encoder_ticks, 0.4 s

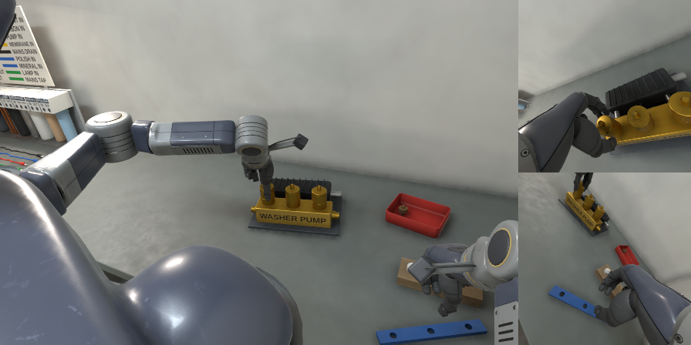R joints 83 60 -70 103 78 -80 -23, 447 -339 96, 0 0 -100, 84 54 0, 27, tips 15 26 124, 24 68 126, 6 68 125, -10 40 67, -21 39 60. L joints 16 89 -92 77 53 -91 96, 597 90 105, 0 -1 -100, -83 -56 0, 43, tips 15 -18 125, 24 -75 126, 6 -76 126, -10 -40 65, -21 -39 59. Torso joints 588. Base. Camera -1 -334 594, 69 51 -51, 54 -84 -11
2997,2736,1256,3217,2933,1142,1788,27,15,26,124,24,68,126,6,68,125,-10,40,67,-21,39,60,2231,3065,997,2925,2651,1015,3141,43,15,-18,125,24,-75,126,6,-76,126,-10,-40,65,-21,-39,59,588,0,0,2048

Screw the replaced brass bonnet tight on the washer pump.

2996,2741,1261,3220,2937,1138,1793,26,15,26,125,23,68,126,6,68,125,-10,40,67,-21,39,59,2085,3061,1014,2703,2704,819,3398,29,15,-28,124,23,-68,125,7,-69,125,-10,-40,65,-21,-39,59,585,0,0,2048
